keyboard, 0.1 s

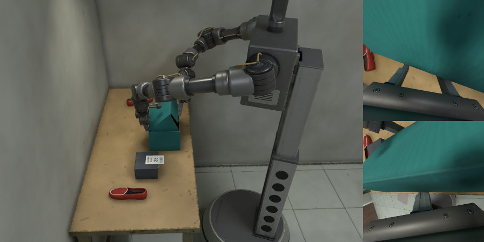R -4 1001 1382, -18 91 -38, -11 37 92, 0. L -179 1048 1356, 9 92 37, 4 37 -93, 70. Base. Camera 1158, 0 61 80, 100 -1 0

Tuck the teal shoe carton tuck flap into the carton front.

R> d10 r5
